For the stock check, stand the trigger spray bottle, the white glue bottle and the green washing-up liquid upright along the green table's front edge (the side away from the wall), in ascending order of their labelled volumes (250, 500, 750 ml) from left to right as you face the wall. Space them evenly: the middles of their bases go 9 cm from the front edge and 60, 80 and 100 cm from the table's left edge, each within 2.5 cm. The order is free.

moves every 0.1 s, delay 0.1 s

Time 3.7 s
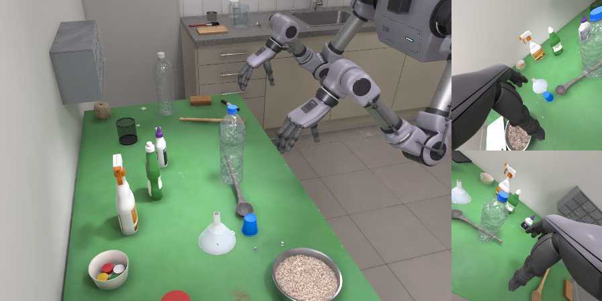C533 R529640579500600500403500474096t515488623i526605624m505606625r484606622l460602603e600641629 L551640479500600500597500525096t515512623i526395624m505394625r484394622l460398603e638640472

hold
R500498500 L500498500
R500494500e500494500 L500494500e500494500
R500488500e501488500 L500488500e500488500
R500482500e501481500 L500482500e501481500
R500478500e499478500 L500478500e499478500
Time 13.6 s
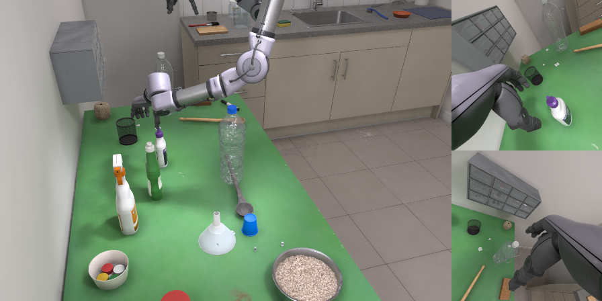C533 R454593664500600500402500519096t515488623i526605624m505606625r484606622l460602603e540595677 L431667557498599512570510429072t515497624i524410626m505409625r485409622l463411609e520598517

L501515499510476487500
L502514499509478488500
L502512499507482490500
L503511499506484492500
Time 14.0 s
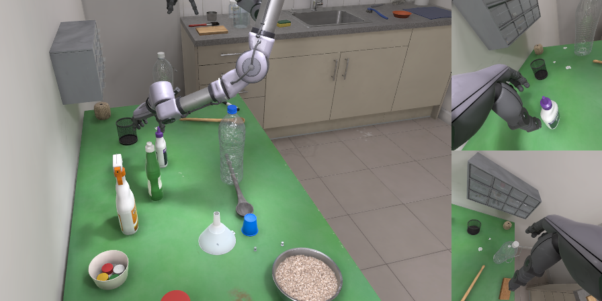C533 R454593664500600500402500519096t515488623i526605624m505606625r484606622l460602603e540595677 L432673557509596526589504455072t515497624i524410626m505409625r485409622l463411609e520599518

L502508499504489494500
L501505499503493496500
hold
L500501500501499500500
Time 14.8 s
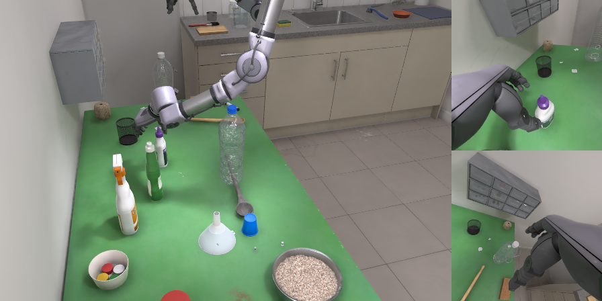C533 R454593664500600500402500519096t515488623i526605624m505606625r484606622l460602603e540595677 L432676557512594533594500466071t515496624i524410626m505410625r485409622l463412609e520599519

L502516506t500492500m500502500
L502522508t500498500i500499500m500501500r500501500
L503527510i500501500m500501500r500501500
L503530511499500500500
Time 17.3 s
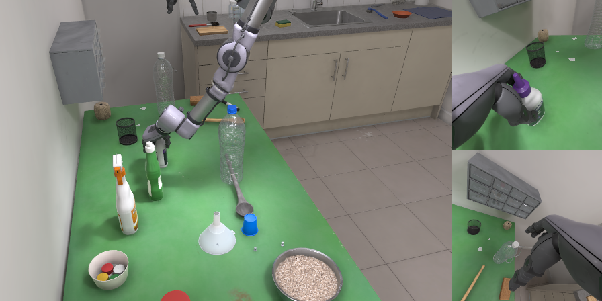C533 R454593664500600500402500519096t515488623i526605624m505606625r484606622l460602603e540595677 L435697565512594532594500466042t515482624i523422625m505428626r487429622l463412610e506596535

Lt501483497i499510499m500503498
Lt502472493i499514498m500505498l500501500
Lt502472493i499515498m500507498
L500498500t503474493i499516497m500509498
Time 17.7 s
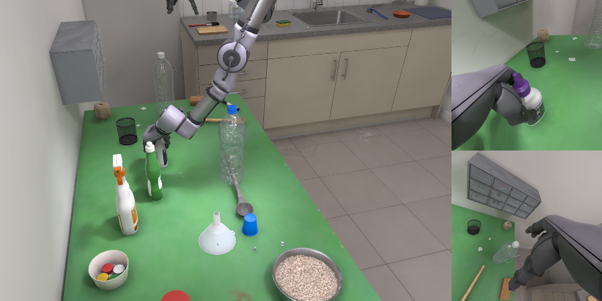C533 R454593664500600500402500519096t515488623i526605624m505606625r484606622l460602603e540595677 L435697565512594532594500466037t514478624i523423625m505427625r487431622l464416610e506596535

L500496500i499517497m500511497r500501500
L499491500
L498486500t505475493r500501500
L499482500
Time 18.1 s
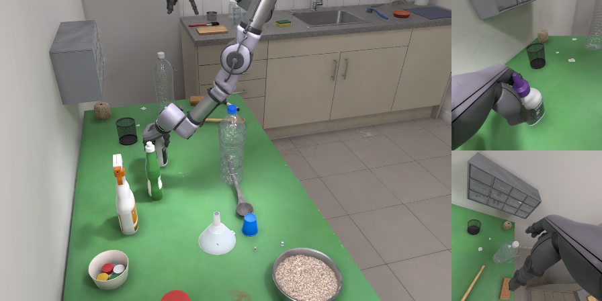C533 R454593664500600500402500519096t515488623i526605624m505606625r484606622l460602603e540595677 L435694565512594532594500466037t513478624i523424625m505428625r487432622l464417611e510598532

L500480500
L500483500
L500488499
L500494500
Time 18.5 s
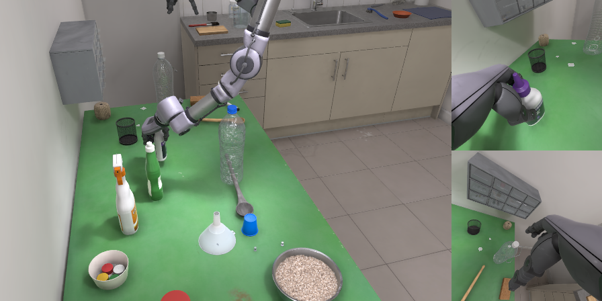C533 R454593664500600500402500519096t515488623i526605624m505606625r484606622l460602603e540595677 L435688565512594532594500466037t514478624i523424625m505428625r487432622l464417611e516599528

hold
hold
hold
L505498495500502500500t505474492m500510497
L510497489500504500500
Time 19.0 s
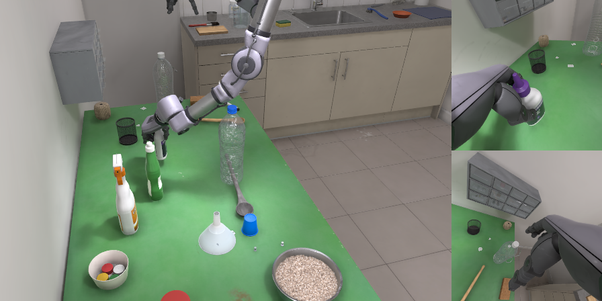C533 R454593664500600500402500519096t515488623i526605624m505606625r484606622l460602603e540595677 L435687565512594532594500466037t514478624i523424625m505428625r487432622l464417611e517599527

L520495479500506500500
L527492471501508500500
L536490464501510500500
L538488462500511500500
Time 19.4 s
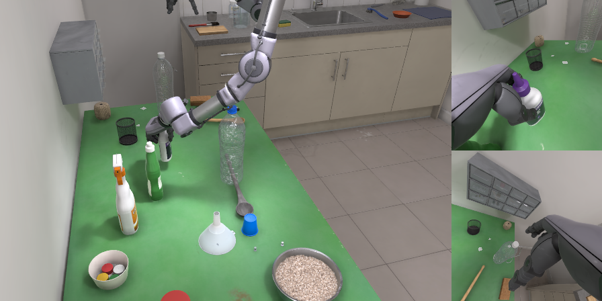C533 R454593664500600500402500519096t515488623i526605624m505606625r484606622l460602603e540595677 L444684555515594531590500457037t515478624i523424625m505428625r487432622l464417611e527600517

L539487461500512500500
L539487460500512499500
L540488459500511499500
L539488460500511500500
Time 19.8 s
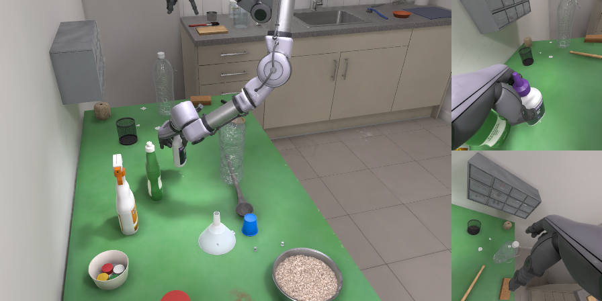C533 R454593664500600500402500519096t515488623i526605624m505606625r484606622l460602603e540595677 L460679539519594528582500443037t515478624i523424625m505428625r487432622l464417611e539596502

L539488461501511500500
L539487461501511499500
L541488461500511499500
L542489464500511500500
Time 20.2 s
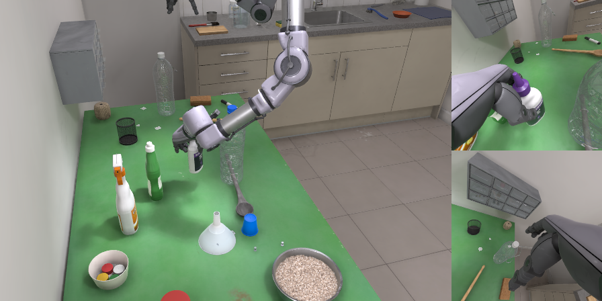C533 R454593664500600500402500519096t515488623i526605624m505606625r484606622l460602603e540595677 L477674523524594525572500431037t515478624i523424625m505428625r487432622l464416611e548588488

L545490467500511500500
L546491470500511500500
L549492473500511499500
L551494477500511499500
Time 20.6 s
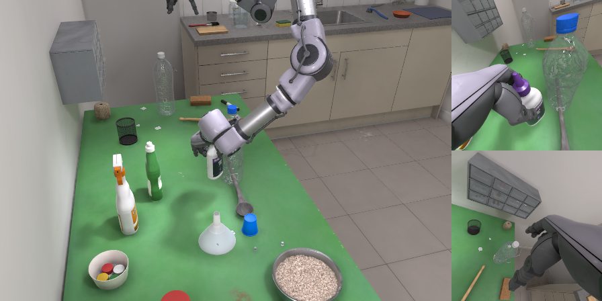C533 R454593664500600500402500519096t515488623i526605624m505606625r484606622l460602603e540595677 L495670509527594521560500420037t515478624i523424625m505428625r487432622l464416611e558577477

L552496480500511499500
L553499481500510500500
L552504482500510500500
L554509482500510499500
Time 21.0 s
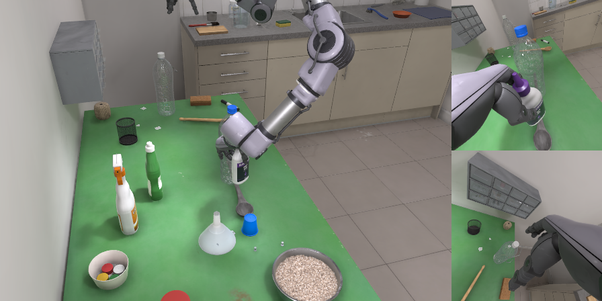C533 R454593664500600500402500519096t515488623i526605624m505606625r484606622l460602603e540595677 L517669501530594516548500412037t515478624i523424625m505428625r487432622l464416611e566568472

L551514483500509499500
L551518483500509500500t504475493i498518496
L548523483500508500500
L546527484500508500500
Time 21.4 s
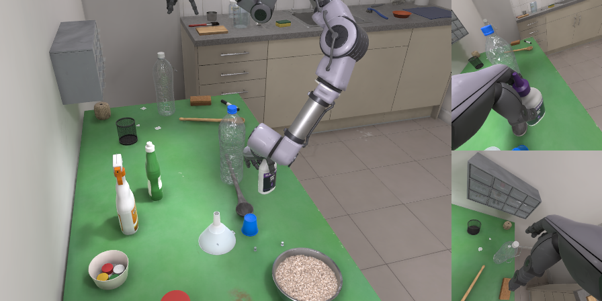C533 R454593664500600500402500519096t515488623i526605624m505606625r484606622l460602603e540595677 L538676493531594512536500407037t515478624i523424625m505428625r487432622l464416610e572568475

L543530485500507499500
L536530488499506499500
L525528492499505500500
L516526495
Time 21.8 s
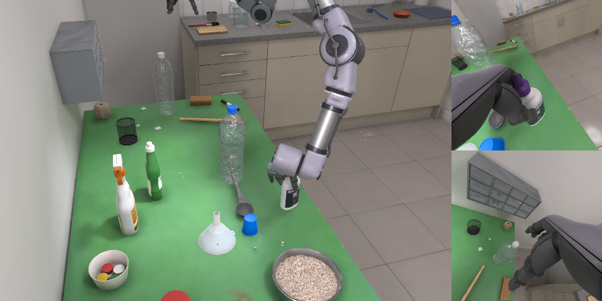C533 R454593664500600500402500519096t515488623i526605624m505606625r484606622l460602603e540595677 L555688487533594509527500404037t515478624i523424625m505428625r487432622l464416610e571577483

L507521498
L502517500
L499510501500501499500
L499505500
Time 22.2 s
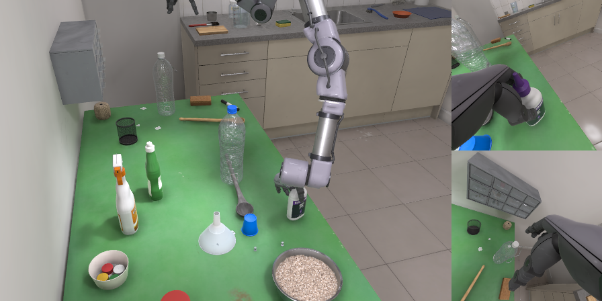C533 R454593664500600500402500519096t515488623i526605624m505606625r484606622l460602603e540595677 L558697487533594509526500403037t515478624i523424625m505428625r487432622l464415610e564584489

L499502500
hold
hold
L500502501t502487497i499509499m500505499l500499500
Lt499500500i500500501m500500501l500501500
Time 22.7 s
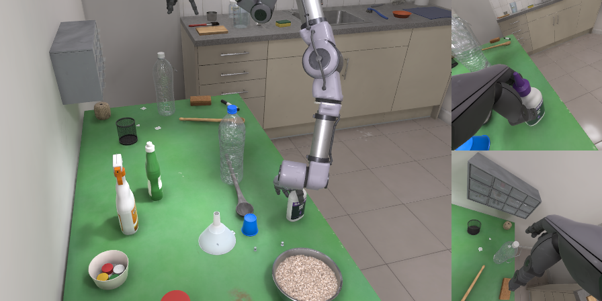C533 R454593664500600500402500519096t515488623i526605624m505606625r484606622l460602603e540595677 L558697487534594509525500403037t516478624i523424625m505428625r487432622l464415610e563585489

Lt500501500i500499500m500499500r500499500l500499500
hold
Li500499500m500499500r500498500
Lt500500499i500499500m500499500r500498500l500498500
Lt500504500i500495500m500494500r500495500l499496499
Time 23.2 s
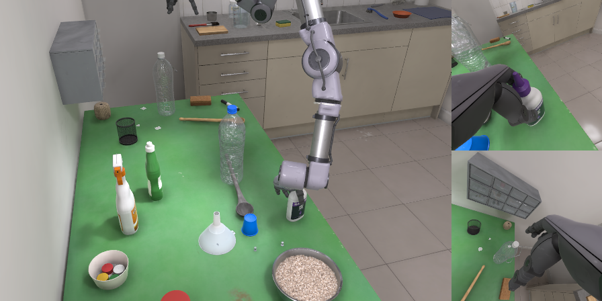C533 R454593664500600500402500519096t515488623i526605624m505606625r484606622l460602603e540595677 L558697487533594509525500403042t516481624i523422626m505426626r487431622l464414610e563585489

Lt499508500i501494500m500492500r499490500l498493498
Lm500494500r499490500
Lt499503500i500499500
L499499499t500502500i500499500m500498500r500495500l499497499
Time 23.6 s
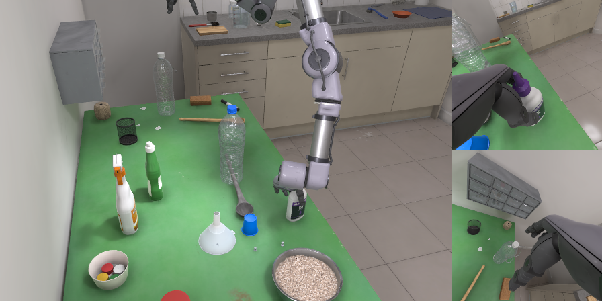C533 R454593664500600500402500519096t515488623i526605624m505606625r484606622l460602603e540595677 L558697487533594509525500403055t515488624i524416626m505419626r486421622l462407608e563585489

L498497499t500505500i500496500m500495500r499494500l499495498
L497492498t500508500i501492500m500492500r499491500l499493497
L495485497t500507500m500493500
L492478496i500497500l500498499
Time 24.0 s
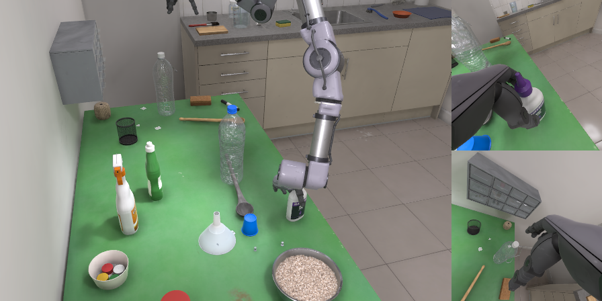C533 R454593664500600500402500519096t515488623i526605624m505606625r484606622l460602603e540595677 L557695487533594509525500403067t515494624i524411626m505413626r486412622l461401605e566582487

L490472496t500502500m500498500
L487468497500499501500i500501500l500501501
L484465497500498500500l500501501
L478468499501495500500t500501500i500499500m500499500r500498500
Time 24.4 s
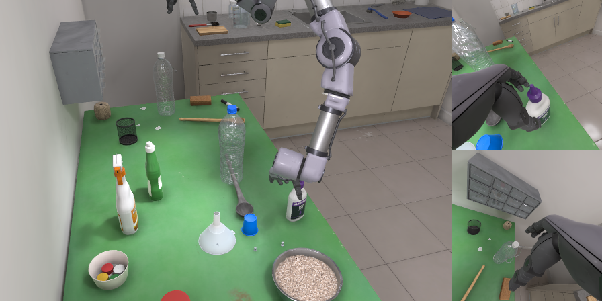C533 R454593664500600500402500519096t515488623i526605624m505606625r484606622l460602603e540595677 L552684485533594508525500403072t515497624i524409626m505410626r485410622l461401605e572571477

L471475502501491499500i500499500l500501501
L466484505502487499500r500499500l500501500
L462493506502485498500l500501500
L459497506502484498500l500501501
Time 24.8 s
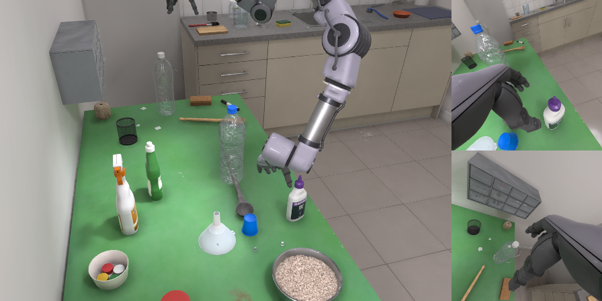C533 R454593664500600500402500519096t515488623i526605624m505606625r484606622l460602603e540595677 L540674486533593514538501408073t515497624i525409626m505409626r485408622l462404606e570566473

L456498505502483498500l500501501
L458498505502483498500l500502501
L458498505502483498500l501503501
L459498506501483499500
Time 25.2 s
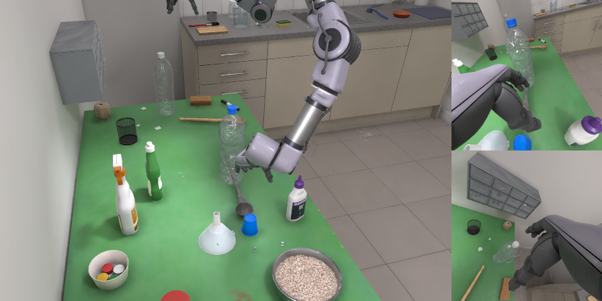C533 R454593664500600500402500519096t515488623i526605624m505606625r484606622l460602603e540595677 L523673489532592525559501420073t515497624i525409626m505409626r485408622l462405607e565571474

L459498505501483499500l500502501
L459497506502483499500l501504502
L458497505503483499500l501503501
L458498505503483499500l500501500
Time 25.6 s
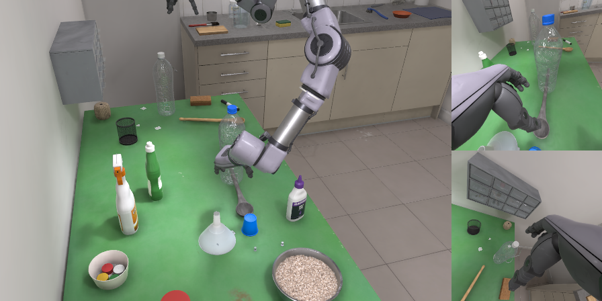C533 R454593664500600500402500519096t515488623i526605624m505606625r484606622l460602603e540595677 L506672492527590534577502436073t515497624i525409626m505409626r485408622l463409608e560574476

L459498505503483498500
L460498505503483498500
L460497505503483499500
L460497505503483499500
